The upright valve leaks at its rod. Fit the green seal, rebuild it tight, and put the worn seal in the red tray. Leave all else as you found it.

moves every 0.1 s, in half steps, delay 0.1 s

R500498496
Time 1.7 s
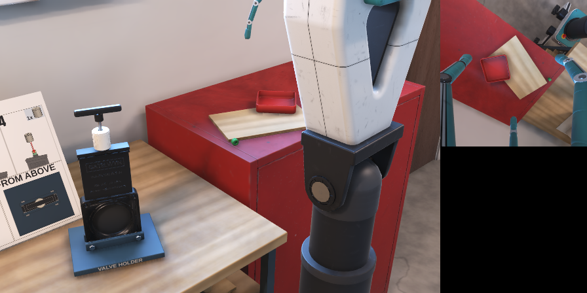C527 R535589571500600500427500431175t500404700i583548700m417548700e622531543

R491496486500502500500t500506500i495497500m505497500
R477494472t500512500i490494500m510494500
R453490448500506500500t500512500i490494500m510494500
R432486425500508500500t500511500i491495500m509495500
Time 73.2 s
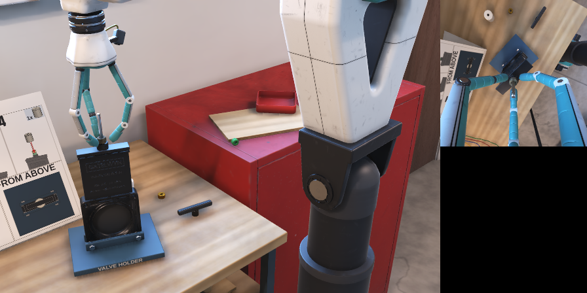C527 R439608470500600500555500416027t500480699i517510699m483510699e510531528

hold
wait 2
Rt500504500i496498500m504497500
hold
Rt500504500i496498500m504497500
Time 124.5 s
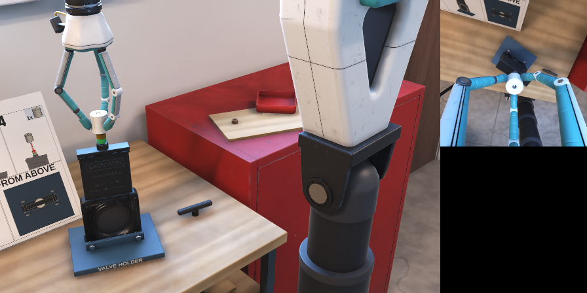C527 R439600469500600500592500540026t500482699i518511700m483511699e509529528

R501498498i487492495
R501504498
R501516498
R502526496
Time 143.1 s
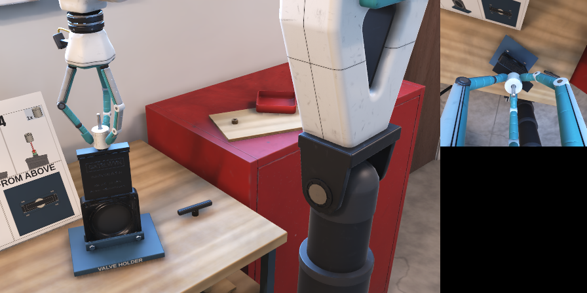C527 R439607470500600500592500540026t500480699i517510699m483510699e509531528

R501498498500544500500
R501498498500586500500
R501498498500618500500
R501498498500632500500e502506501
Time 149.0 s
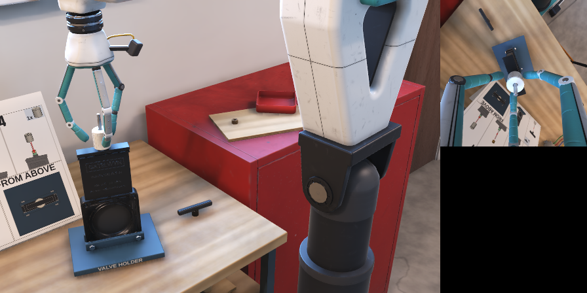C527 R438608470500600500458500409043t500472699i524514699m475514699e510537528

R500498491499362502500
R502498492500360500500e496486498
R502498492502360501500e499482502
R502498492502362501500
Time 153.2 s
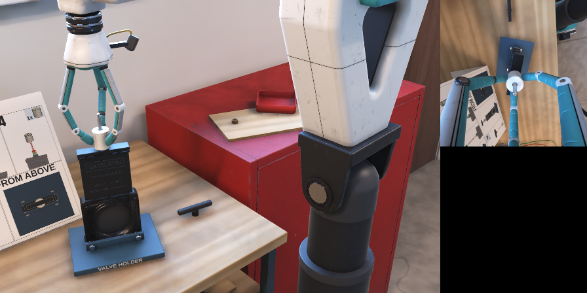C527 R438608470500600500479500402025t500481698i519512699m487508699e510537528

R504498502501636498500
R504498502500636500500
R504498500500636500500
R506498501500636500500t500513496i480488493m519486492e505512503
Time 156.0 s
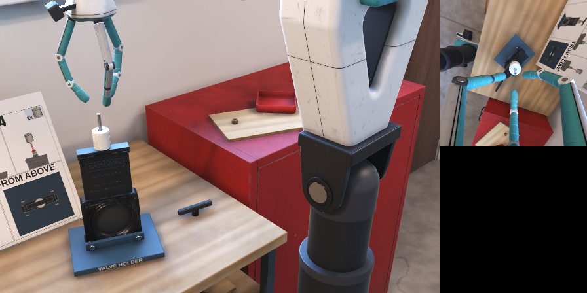C527 R441586472500600500448500585037t500476699i524513699m480512699e510528530

R576494552500502500500m499500500
R593508564
R608528574
R614550575
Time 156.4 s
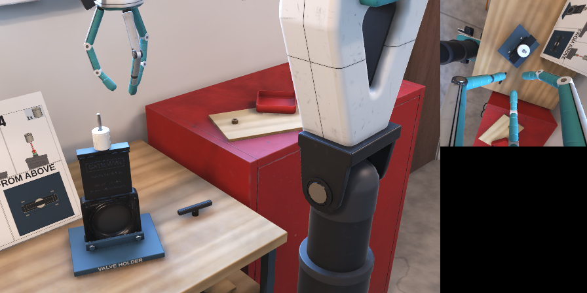C527 R454585480499600500448500586037t500475699i522512699m478512699e521528538

R605578570
R591604558501502498500
R569626544
R549642531501502498500e574578515
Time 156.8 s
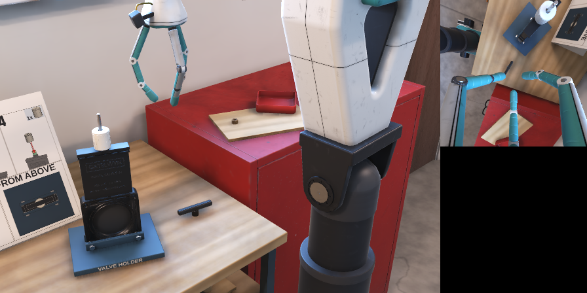C527 R472601493499600500449500586037t500475699i522512699m478512699e543538549

R534650521e559578504
R526654514e549578497
R524656511e549592490
R522656510500502500500e547594484
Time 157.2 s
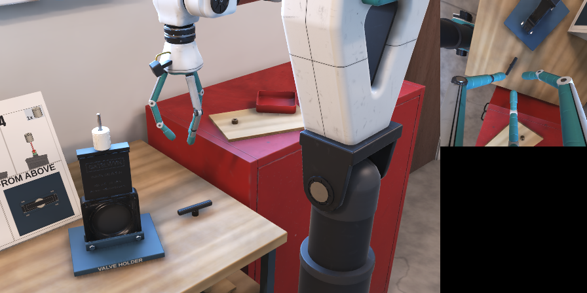C527 R477626496500600500449500586037t500475699i522512699m478512699e551552548

R519650508e542586482
R512640507
R510618503
R506592501
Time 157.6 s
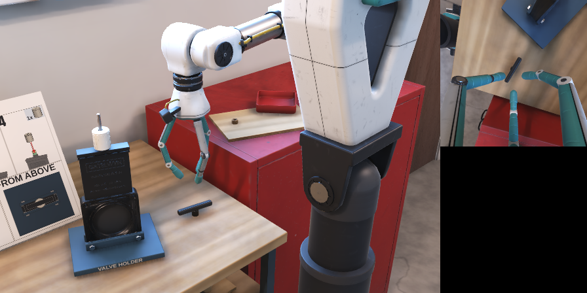C527 R479650498501600499450501587037t500475699i522512699m478512699e556565545

R503556499
hold
hold
hold
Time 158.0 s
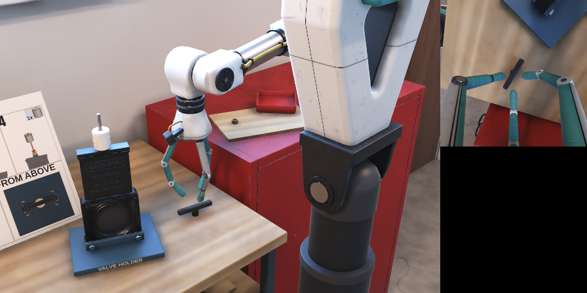C527 R480657498501600500450501587037t500475699i522512699m478512699e557568543

hold
R499512497
R498524499
R498536499
R498536499
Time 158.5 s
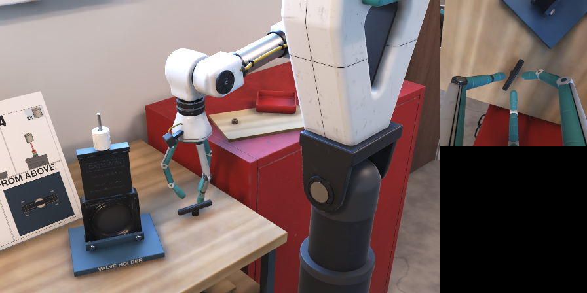C527 R480659498500600500450501587037t500475699i522512699m478512699e557569543

R499534497
R501528498
R501518498
hold
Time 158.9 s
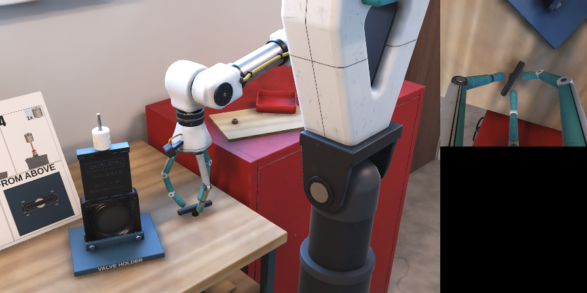C527 R480665498500600500450501587037t500475699i522512699m478512699e557572541

hold
hold
hold
Rt500505500i496498500m504498500
hold
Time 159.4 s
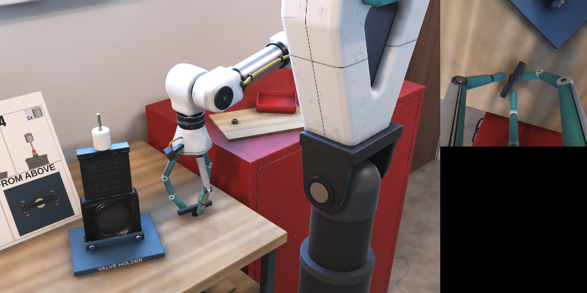C527 R480666498500600500450500587035t500476699i521512699m479512699e557572541

Rt500505500i496498500m504498500
Rt500505500i496498500m504498500
Rt500505500i496498500m504498500
Rt500505500i496498500m504498500
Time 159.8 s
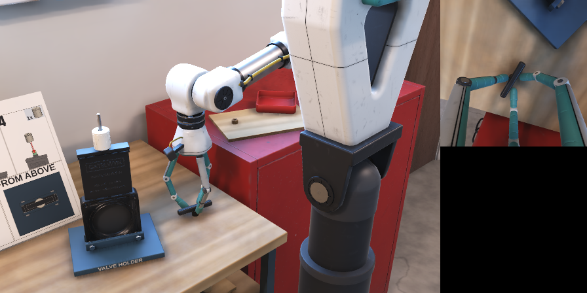C527 R480666498500600500450500587023t500483699i517509699m484509699e557572541

Rt500505500i496498500m504498500
Rt500499500i496498500m504497500
Rt500503499i497498499m502497499
Rt500509497i492494497m508494497
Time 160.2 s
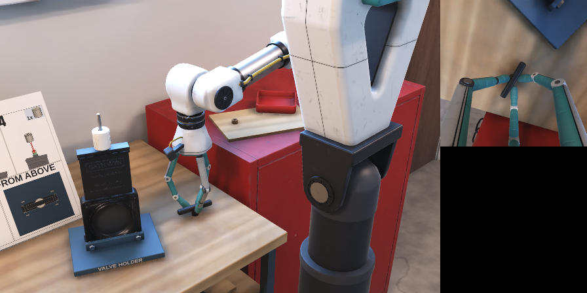C527 R479666498500600500450500587017t500484700i513508700m488508700e557572541

Rt500515495i488491494m513492494
Rt500515494i487490494m514490493
Rt500517494i491490496m509489495
Rt500515495i495489497m504489497
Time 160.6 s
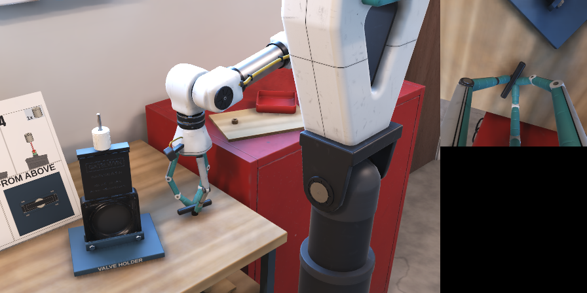C527 R480666498500600500450500587008t500486699i506507697m496507697e557572541

Rm503488498
Ri495488496
R499496497
R499490497i496488497m503487497e500490504
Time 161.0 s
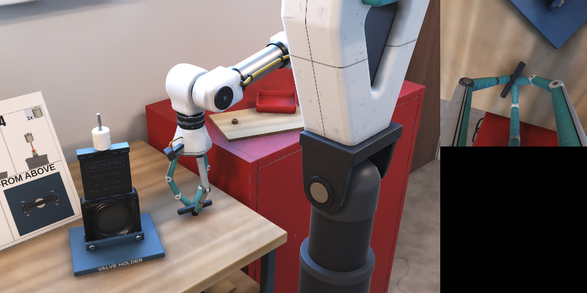C527 R480666498500600500450500587008t500486699i506506697m495506697e557572541

R499484497e501486507
R499478497i497488497m502487497
R501480498
R501484498t500517494i498488497m501487497
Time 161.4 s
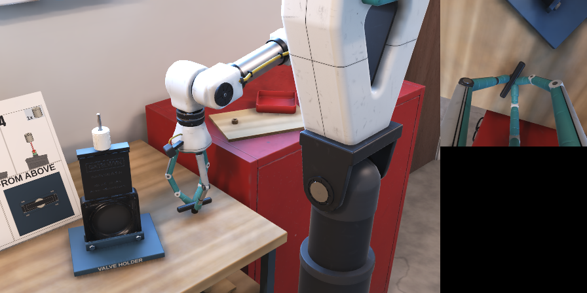C527 R479663498500600500450500587008t500485699i506506697m495506697e557571542

hold
Ri499488497m500487497
hold
hold
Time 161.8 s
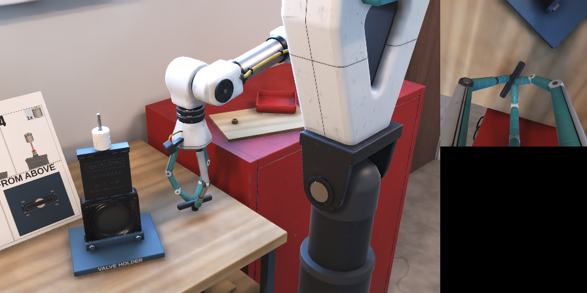C527 R479662498500600500450500587008t500485699i506505697m495505697e557570542

R499478497500496500500t500516494i490492495m510492495
R499456497500488500500
R499426497502468501500
R498402495500444500500
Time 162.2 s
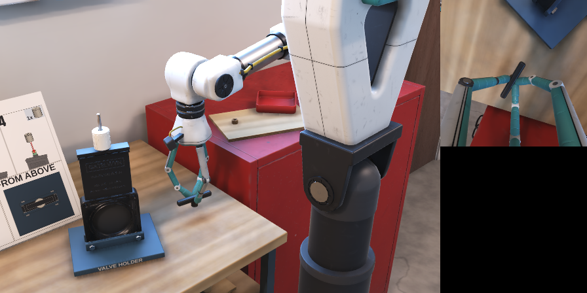C527 R479658498500600500447500585007t500486699i506507697m496507697e557569543

R497382494500424500500e486418531
R493366492500410500500e479402532
R490358490501402498500t500515495i491490495m509489495
R485352485501398498500
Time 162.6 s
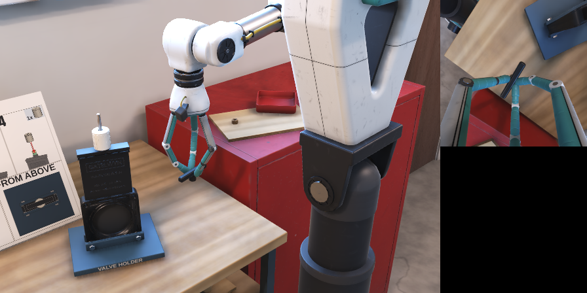C527 R479640498499600500417499556007t500486699i506507697m496507697e555558547

R482346483501394498500
R481344481501392498500
R477340479499388497500
R474342477499386497500
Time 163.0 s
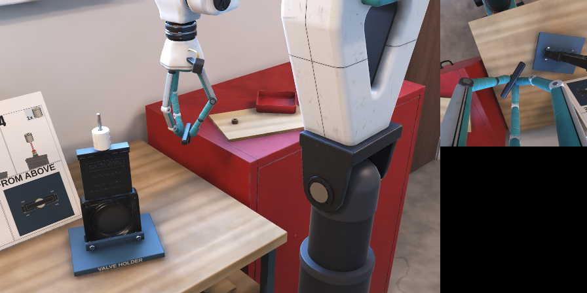C527 R476615496499600500400499500007t500486699i506507697m496507697e550541550

R462346468499380497500
R449356459500374500500
R429376442500370500500e418426463
R411398429500368500500
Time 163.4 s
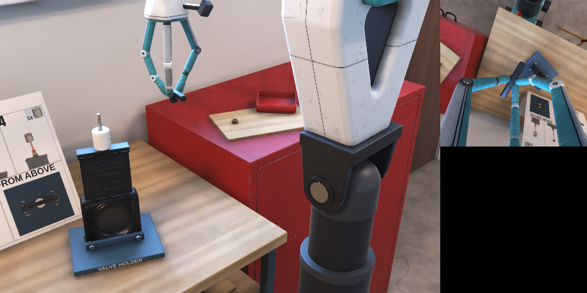C527 R469591491500600500422500438007t500486699i506507697m496507697e542526549

R395426416501372498500t500515496i491489495m508488495
R385450409500376500500
R385474409500384500500
R395494416500394500500t500516495i491491496m509491496
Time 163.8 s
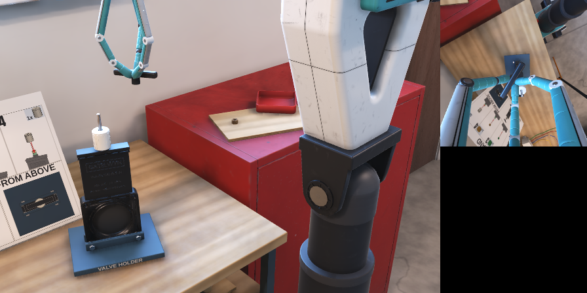C527 R450579477501600500490500401007t500486700i505506697m495506697e518518536

R420514437499412502500e431512443
R449528459501430503500
R476526478501456503500
R492518489501476503500
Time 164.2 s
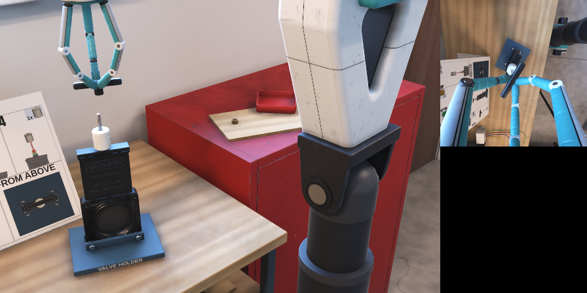C527 R439582469501600500533500405008t500486699i506507697m496507697e509520528

R498504495
hold
hold
hold
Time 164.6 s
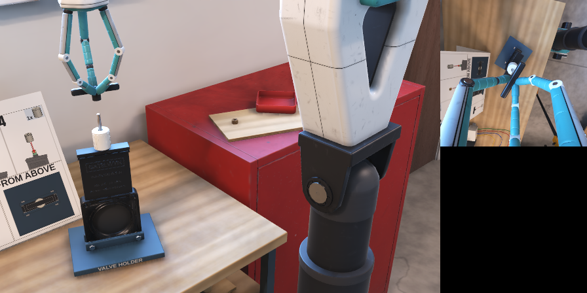C527 R439583469500600500537500407008t500486699i506507697m496507697e509521528

R499512497
R498524499
R499532497
R499532497
R500526496
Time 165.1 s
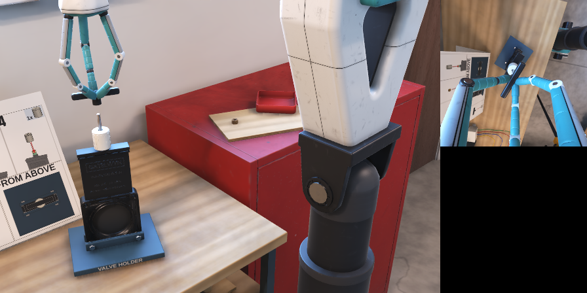C527 R439587469500600500536500407008t500486699i506507697m496507697e509524528

R499518497
R502514496
R502512496
R502514496t500515495i490491495m509490495
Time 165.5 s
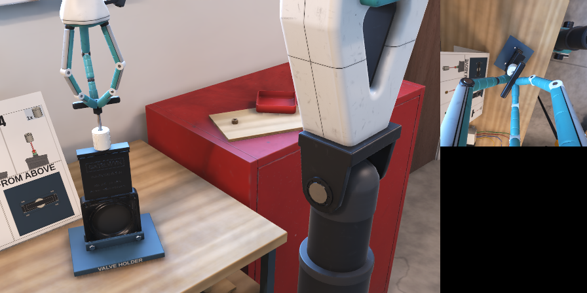C527 R439590469500600500536500407008t500486699i506507697m496507697e509525528

R499512497
R499510497
hold
hold
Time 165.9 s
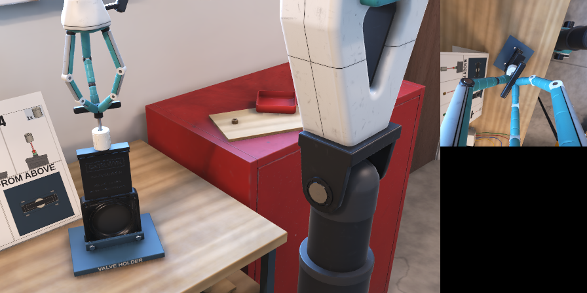C527 R439592469500600500536500407008t500487699i505507697m496507697e509526528

hold
Rt500507498i495495498m505494498
Rt500499500i500499500m500499500
Ri501500500m499500500
Rt500498500i501500500m499500500
Rt500498500i502500500m498500500
Rt500498500i503501500m497501500
Rt500492500i511503501m488504501
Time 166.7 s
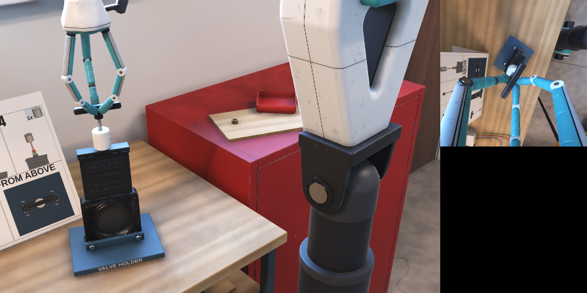C527 R439592469500600500536500407014t500483699i508510698m493510698e509527528

Rt500487500i519506501m479507501
Rt500484500i520508501m479507501
Rt500484500i517508501m483507501
Rt500486500i513507501m488506501
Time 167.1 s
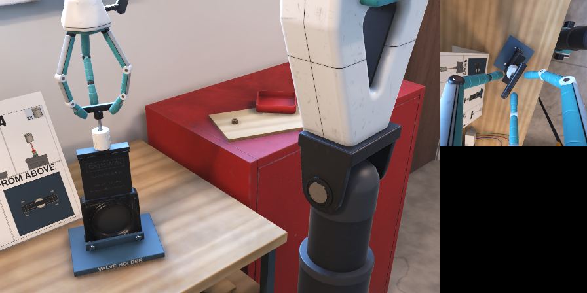C527 R439592469500600500536500407053t500467699i528517699m472517699e509527528

hold
Rm496502500
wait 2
R502498496
R503498495
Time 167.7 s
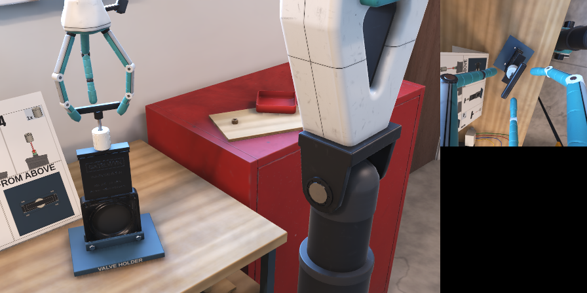C527 R439592469500600500536500407075t500456699i538522700m462522700e509526528

hold
R506498494
R506498492
R508498493
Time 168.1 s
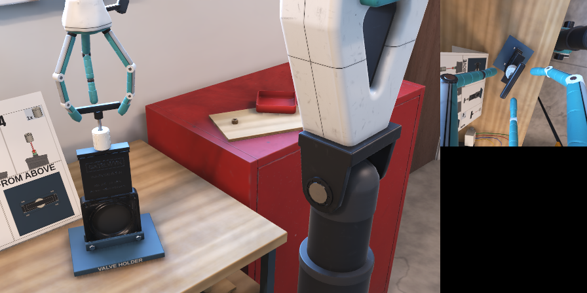C527 R439592469500600500536500407075t500456699i538522700m462522700e509526528

R509498491
R509498491
R509498491
R509498491
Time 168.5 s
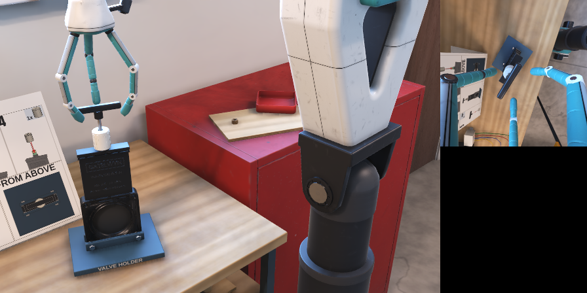C527 R441592468500600500536500407075t500456699i538522700m462522700e509527528

R511498492
R511498492
R512498491
R510498490
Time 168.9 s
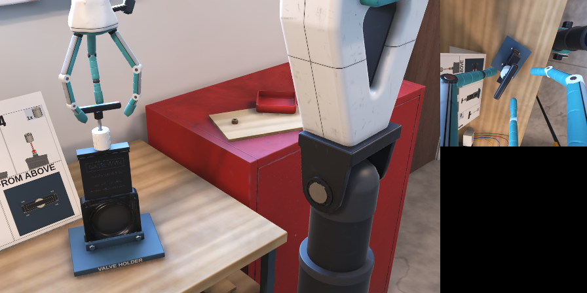C527 R443592467500600500536500407075t500456699i538522700m462522700e510527529

R511498488
R512498491
R512498491
R516498488
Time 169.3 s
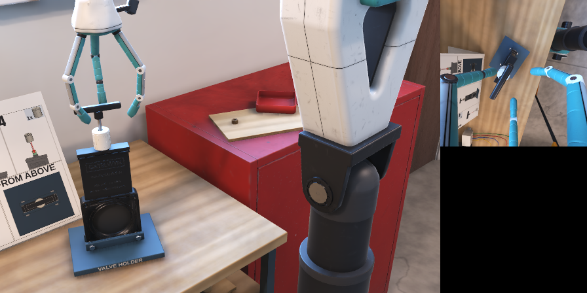C527 R444592466500600500536500407075t500456699i538522700m462522700e510527529

R521498482
R524500472
R526500460
R515500447
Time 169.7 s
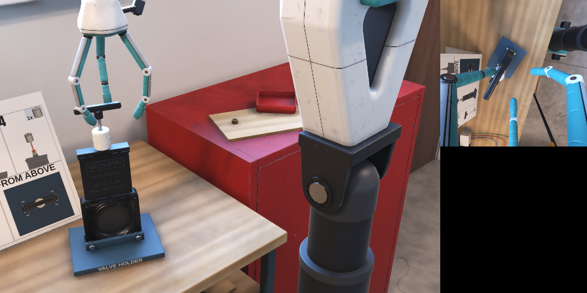C527 R448592463500600500536500407077t500454700i538522700m462522700e510527529

R491500436
R462498443
R438498464t500503500
R432498500t500503500
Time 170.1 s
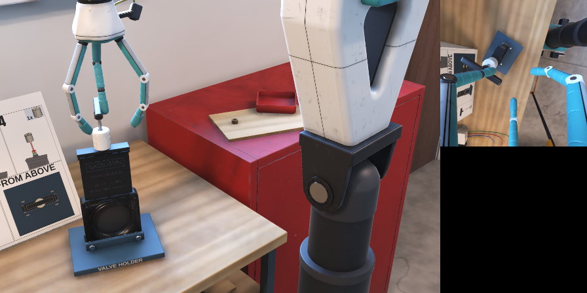C527 R446592455500600500536500407076t500455700i538522700m462522700e506527525

R442500537t500501500
R471500562t500499500
R509500568t500497500e538496543
R542498552t500496500
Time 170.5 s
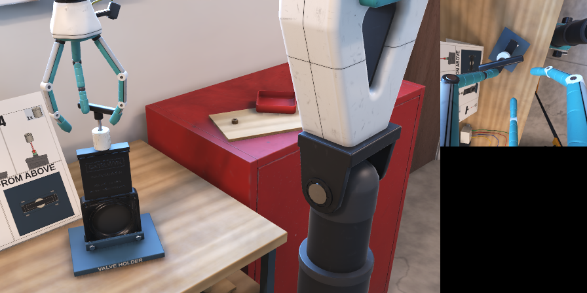C527 R437592460500600500536500407073t500460699i538522700m462522700e503527522

R567498523t500496500
R568498487t500496501
R553498451
R521500432
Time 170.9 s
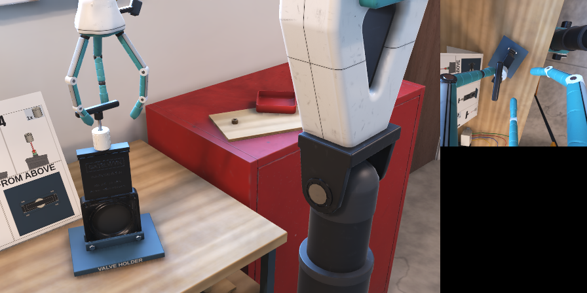C527 R447592464499600500536500407077t500453700i538522700m462522700e510526529

R484500428t500503500
R452500445t500504499
R431500477t500504499
R432500513t500503499
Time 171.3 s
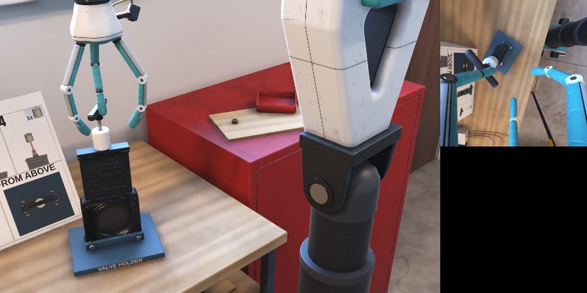C527 R443592454500600500536500407075t500457699i538522700m462522700e503526522

R451500549
R487498566
R526498566
R554498543t500496501
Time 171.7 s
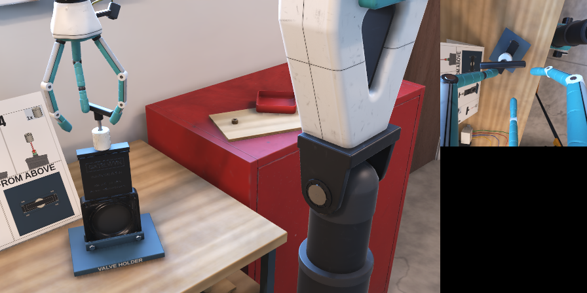C527 R438593463500600500536500407074t500458699i538522700m462522700e506527525

R570498508
R565498471t500497501
R543500441
R507500429t500501500e468492467
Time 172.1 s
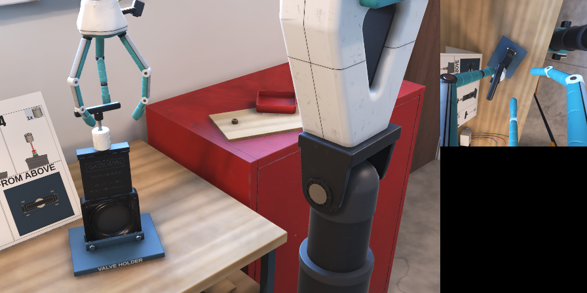C527 R447593463499600500536500407078t500453700i538522700m462522700e510527529

R469500431t500503499
R441500457t500504499
R430500492t500504499
R438500530t500502500
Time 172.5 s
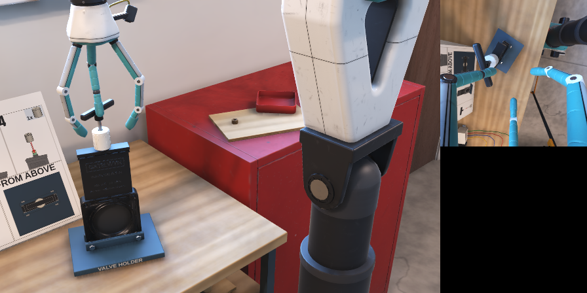C527 R442593454500600500536500407074t500457699i538522700m462522700e503526522

R466500559
R503498567
R539498559t500496501
R562498529t500496500
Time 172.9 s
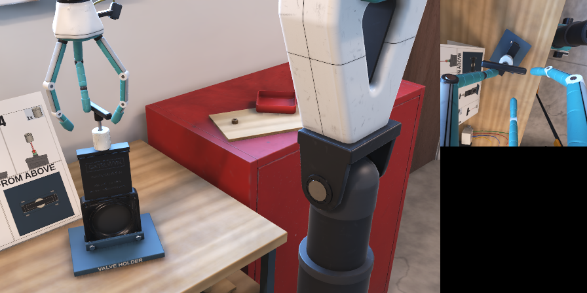C527 R438593462500600500536500407073t500459699i538522700m462522700e505526524

R572498493t500496500
R557498458
R529500434
R490500429t500502500
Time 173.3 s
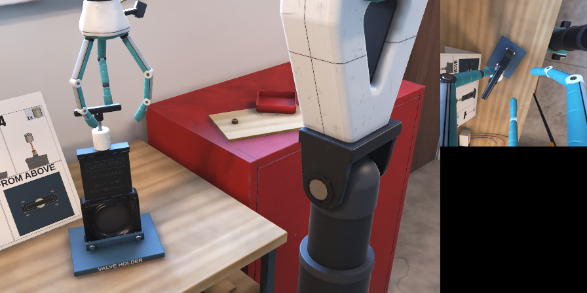C527 R448593461499600500536500407078t500452699i538522700m462522700e509527529

R455500440t500503500
R435500469t500504500
R430500508
R448500538t500501500
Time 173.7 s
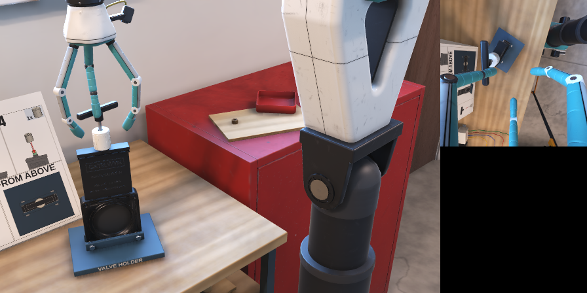C527 R440593454500600500536500407074t500458699i538522700m462522700e502527521

R479498557
R495498556499524502500t500497500
R490498544500566500500t500496500e518494521
R481500535500606500500
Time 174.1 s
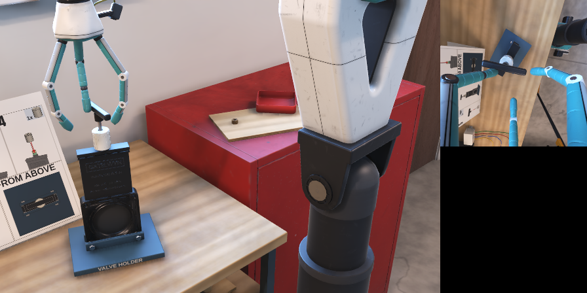C527 R437593463500600500525500403074t500457699i538522700m462522700e505527525

R475498534500630500500t500497501
R478496536502640501500
R488498535502642501500
R496500525500620500500t500499500
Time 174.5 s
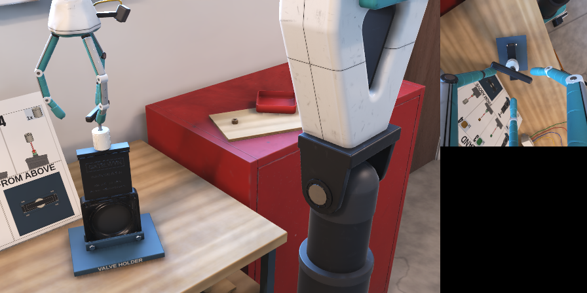C527 R434593469500600500462500408076t500455700i538522700m462522700e506526525

R500500513500576500500
R500498504500536500500
R501498498
Rt500500499
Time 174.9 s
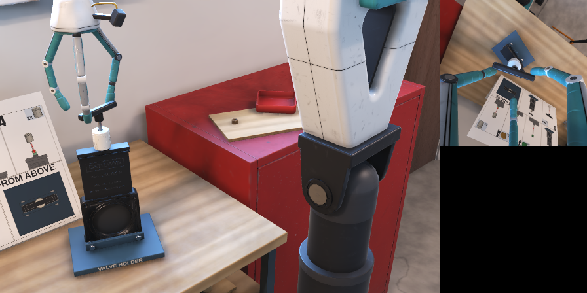C527 R434593472500600500427500432076t500455700i538522700m462522700e507527526

hold
R499498497500502500500
R501498498500514500500
R502498501500528500500
R503498504500538500500t500501500
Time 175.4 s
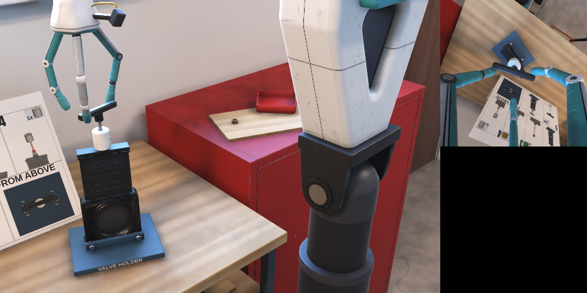C527 R434593472500600500425500434076t500455699i539522700m462522700e507527526

R503498504500542500500
R503498504500544500500e504494505
R505498503501544498500
R505498503501544498500
